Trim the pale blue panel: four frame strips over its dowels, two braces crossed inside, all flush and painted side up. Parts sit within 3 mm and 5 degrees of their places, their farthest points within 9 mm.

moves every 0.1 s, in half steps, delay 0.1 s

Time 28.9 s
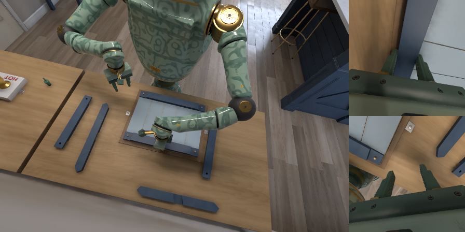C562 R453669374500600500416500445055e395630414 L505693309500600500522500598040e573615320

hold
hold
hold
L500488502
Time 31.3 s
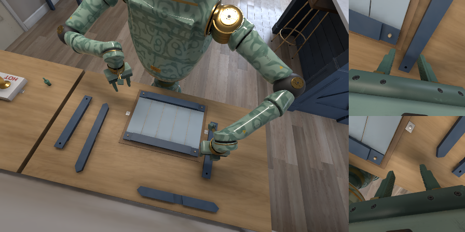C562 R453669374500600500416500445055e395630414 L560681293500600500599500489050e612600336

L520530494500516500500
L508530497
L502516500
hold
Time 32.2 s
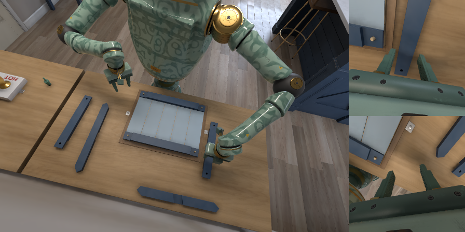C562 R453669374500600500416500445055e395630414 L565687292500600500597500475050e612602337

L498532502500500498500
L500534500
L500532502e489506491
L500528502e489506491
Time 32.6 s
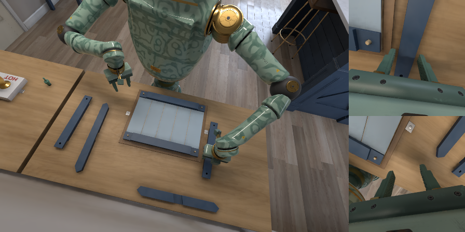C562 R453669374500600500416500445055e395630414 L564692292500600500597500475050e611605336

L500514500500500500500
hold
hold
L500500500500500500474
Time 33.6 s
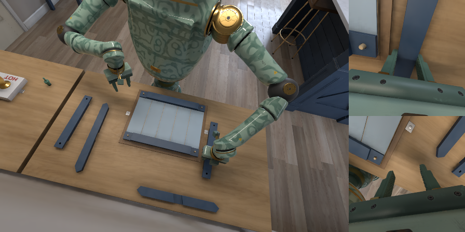C562 R453669374500600500416500445055e395630413 L565697292501600500597499475039e609605335

L500458502
L498436504
L493426513
L482442531500498500500
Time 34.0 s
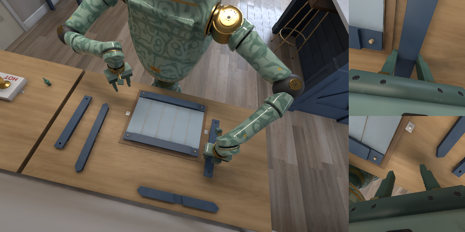C562 R453669374500600500416500445055e395630413 L564687293501600500597499475039e612602336

L470466554
L458484577502496500500
L451496590502496500500
L454506580502496500500
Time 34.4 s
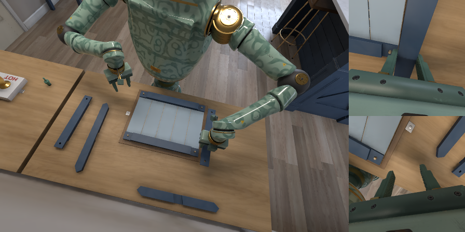C562 R453669374500600500416500445055e395630413 L557680305501600500597499478039e615599339

L465512561
L479524538
L491532517
L498522506
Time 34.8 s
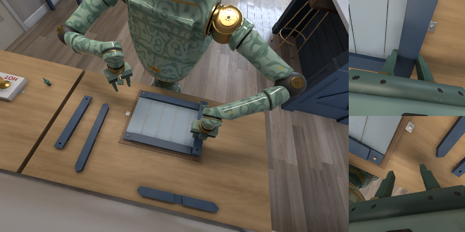C562 R453669374500600500416500445055e395630413 L550684317501600500598499479039e614601338

hold
hold
L500498500
L500500500
L500508500502500500500
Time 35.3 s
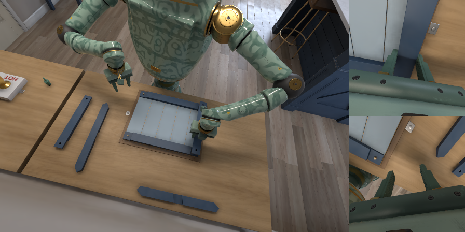C562 R453669374500600500416500445055e395630413 L550686317501600500598499479039e613602338

L500514502504500500500
L500516502504500500500
L500514500
L500510498502500500500
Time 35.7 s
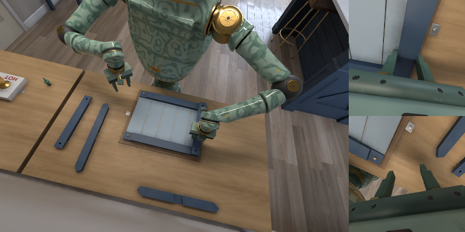C562 R453669374500600500416500445055e395630413 L550689317501600502598500479039e612604337

L500508498
L500508498500500500500
L500512500498500500500
L500520500496500500500
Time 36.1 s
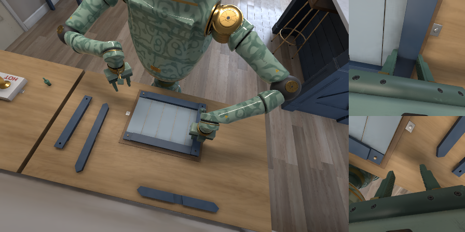C562 R453669374500600500416500445055e395630414 L550691317501600503598500479039e611605337

L500528500494500500500
hold
L500522500
hold
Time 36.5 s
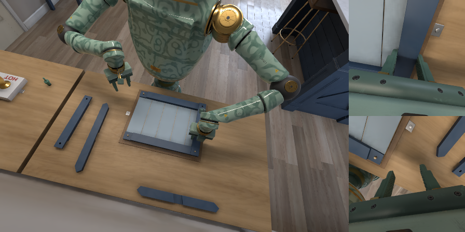C562 R453669374500600499416500445055e395630414 L550692317500600500598500479040e611605337

hold
L502508500
L502498498502500498500
L502496498
L500498498
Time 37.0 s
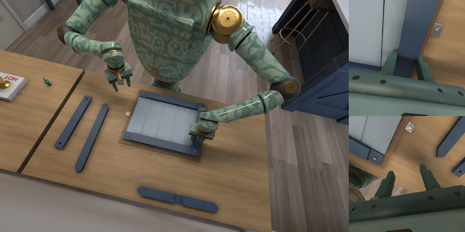C562 R453669374500600500416500445055e395631413 L550692317501600501598499479039e611605337

L500502498
L500506498
L500514500
L500520500
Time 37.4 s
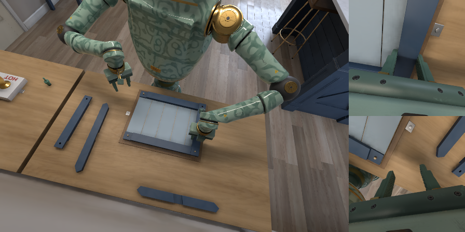C562 R453669374500600500416500445055e395630413 L550692317501600500598499479039e611605337

L500516500
L500516500500500500500
hold
hold
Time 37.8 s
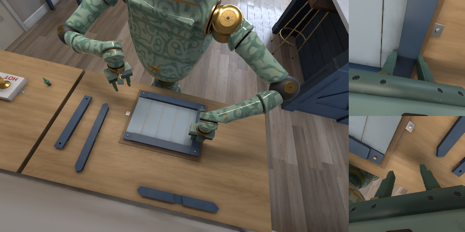C562 R453669374500600500416500445055e395630414 L550693317501600500598499479039e611606337

R483502491500508500500 L500510500
R463504483500516500503 L500504500500500500517
R436508475500526500500 L500502500
R415510468500534500500 L500500500500498500500
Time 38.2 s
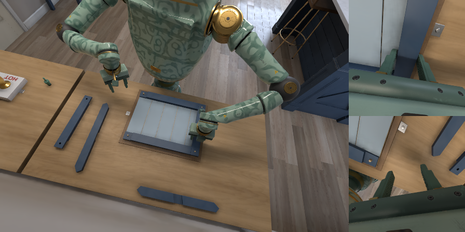C562 R449670373500600500413500450059e393630416 L550693317501600500598499479044e611606337

R399510464500540500500e479496542 L500484502500494500500
R393512462498544500500e485498537 L500468502500490500500
R393514460498546500500e488496527 L500448500500482500500
R393514460500546500503e491494517 L500432500500476502500
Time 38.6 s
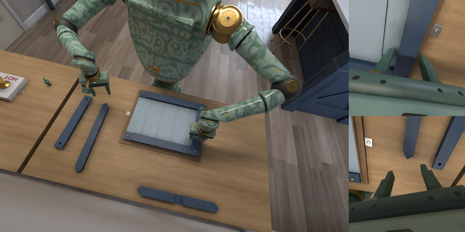C562 R426673364500600500402500482058e389629424 L550688317501600500599499485056e612604337

R393512460500544500500 L500426502500472502500
R397516462498542500500 L500428502500472500500
R417530468498534502500 L502444500500480500500
R440544477498526502500 L500462500502486500500
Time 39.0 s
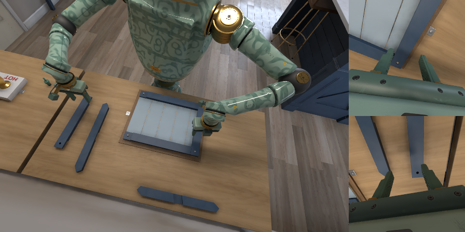C562 R403677356501600500401501514061e387627426 L550673317500600499600500504056e615598339

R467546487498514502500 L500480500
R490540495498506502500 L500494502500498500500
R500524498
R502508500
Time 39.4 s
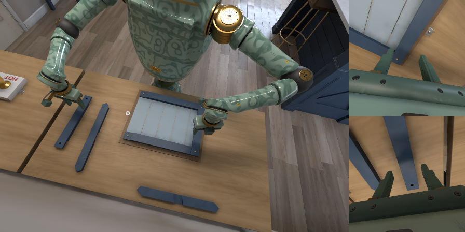C562 R397686353500600500403500523061e390631425 L550669317500600500600500509056e616596340

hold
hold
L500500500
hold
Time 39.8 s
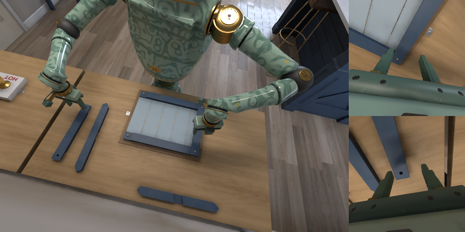C562 R397686353499600500403500523061e390631425 L550669317500600500600500509056e616596340

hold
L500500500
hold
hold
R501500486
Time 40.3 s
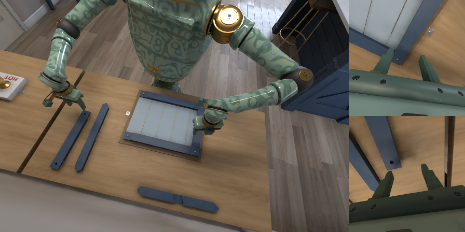C562 R397686353499600500403500523061e390631425 L550670317500600500600500509056e616596340

R504500470
R508500449
R511498433502500500500
R512498427
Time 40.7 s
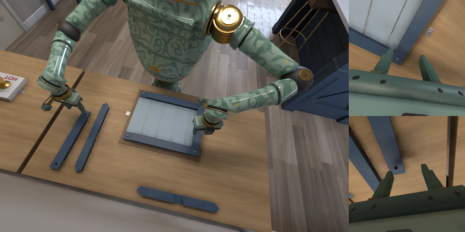C562 R398687347500600500403500523061e393631419 L550670317500600500600500509056e616596340

R511500429
R508500443
R505498461
R503498482
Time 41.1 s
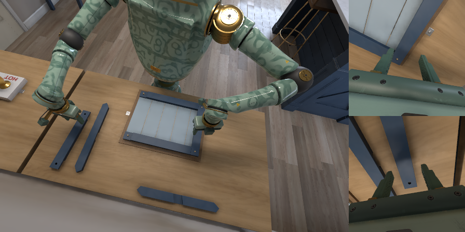C562 R400687333500600501403500523061e401629404 L550670317500600500600500509056e616596340

hold
R500500500
hold
R500502502500500500497
R500512502
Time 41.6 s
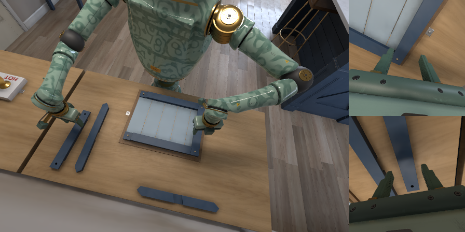C562 R400687329500600501403500523061e402628401 L550670317500600500600500509056e616596340

R500524500500500500496
R500532500 L500500500
R500536500
R500534500
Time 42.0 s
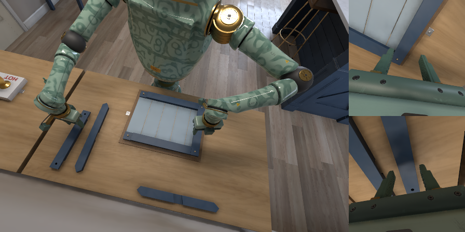C562 R400691330500600501403500523054e404629401 L550670317500600500600500509056e616596340

R500528502
R500516502
R502504500500500500497
hold
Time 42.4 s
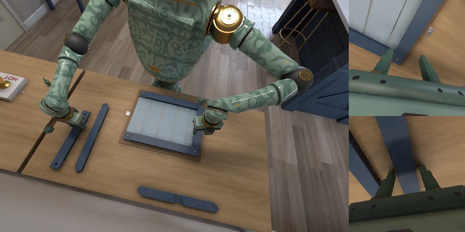C562 R400697330500600501403500523054e406631400 L550670317500600500600500509056e616596340

R500498500500500500473
hold
hold
hold
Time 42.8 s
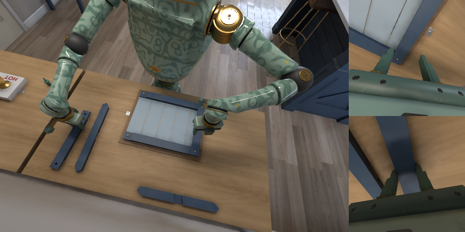C562 R400697330500600501403500523039e406631400 L550670317500600500600500509056e616596340

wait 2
R500480500
R502458502
R504436504
R511428507
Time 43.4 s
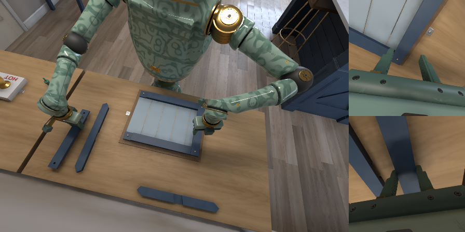C562 R400695329500600501403500523039e405630401 L550670317500600500600500509056e616596340

R531440516
R554462526
R579484538500498498500
R598496547
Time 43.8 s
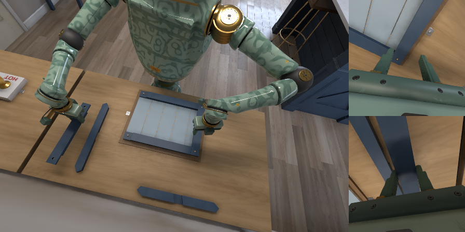C562 R407681333499600501403499523039e400629404 L550670317500600500600500509056e616596340

R608500552
R610500554
R610500554502498500500
R610502554e520520498
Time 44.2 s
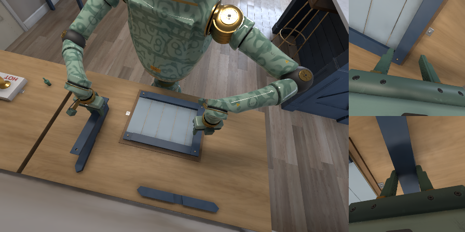C562 R429680343500600500403500523039e400633409 L550670317500600500600500509056e616596340

R612502554
R612500554
R608500552
R604500550500498498500e536514477
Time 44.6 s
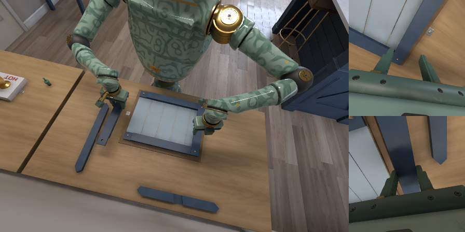C562 R452681354499600500402499522039e405636407 L550670317500600500600500509056e616596340

R588504543e537518481
R567510533e533516487
R540522519e526520500
R519530509e519522513
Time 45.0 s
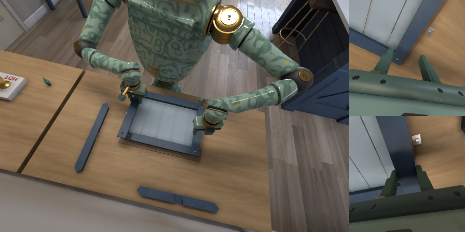C562 R471682364500600500402500521039e412639403 L550670317500600500600500509056e616597340

R504522504
hold
hold
hold
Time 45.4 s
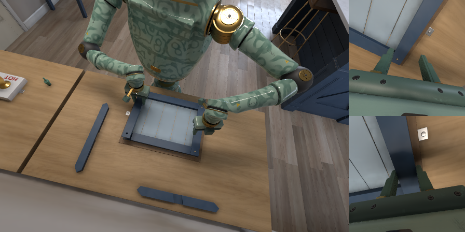C562 R473686365500600501402500521039e415642405 L550670317500600500600500509056e616596340

R500508500498500502500
R498516500496500502500
R498516502496498500500
R498514502496498500500
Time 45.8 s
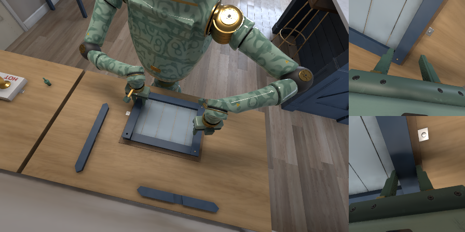C562 R473689365499600499402500521039e415643406 L550670317500600500600500509056e616596340

R500512502
R500510502
R500508502500502500500
R500510502500502500500
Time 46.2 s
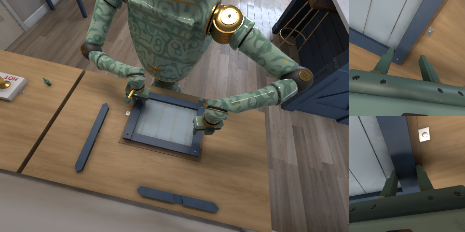C562 R473691365500600498402500520039e415645407 L550670317500600500600500509056e616596340

R500520500504500500500
R500528500
hold
R500522502504500500500
